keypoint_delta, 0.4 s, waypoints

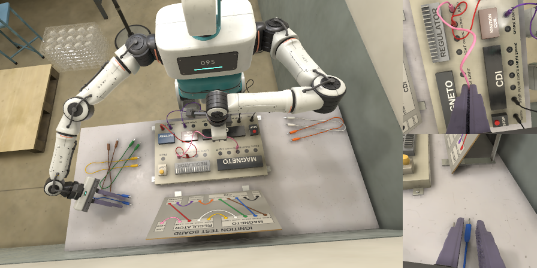R -432 970 75, 71 68 -18, -25 0 -97, 22. L -4 818 308, 0 100 0, -7 0 100, 2. Base. Camera 1017, -8 93 36, 100 9 0

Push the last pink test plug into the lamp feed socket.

R500500500 L452546499499500495499500504
